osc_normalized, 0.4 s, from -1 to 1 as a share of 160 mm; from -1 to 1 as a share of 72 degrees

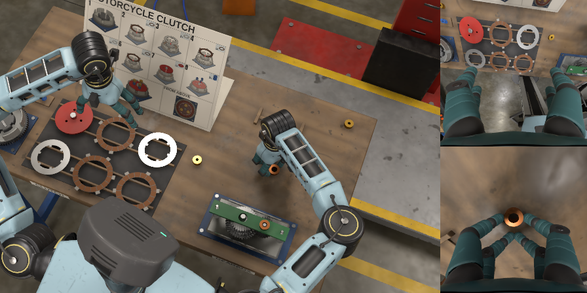R 545 -180 17, 0 1 -100, -81 59 0, 29, tips 18 -23 132, 19 23 131, -19 8 132, -19 -6 132. L 432 200 308, 0 0 -100, 0 -100 0, 112, tips 19 66 131, 19 -66 131, -19 -66 131, -19 66 131. Base. Camera -135 -223 1466, 43 12 -90, 29 -96 1

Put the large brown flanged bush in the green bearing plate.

[0.000, 0.000, 0.000, 0.000, 0.000, 0.000, 0.83, 0.000, 0.071, -0.023, 0.000, -0.091, -0.022, 0.000, -0.066, -0.037, 0.000, 0.081, -0.043, 0.000, 0.000, 0.000, 0.000, 0.000, 0.000, -1.00, 0.000, 0.000, 0.000, 0.000, 0.000, 0.000, 0.000, 0.000, 0.000, 0.000, 0.000, 0.000, 0.000, 0.000, 0.000]
